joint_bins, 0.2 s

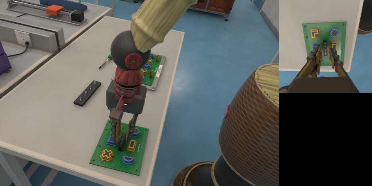R joints -36 26 34 89 0 31 112, 489 335 58, 0 0 -100, -97 -25 0, 23. Torso joints 261. Camera 335 660 531, 27 -71 -65, -90 -43 11

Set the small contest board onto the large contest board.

128 132 129 126 129 126 127 44 128
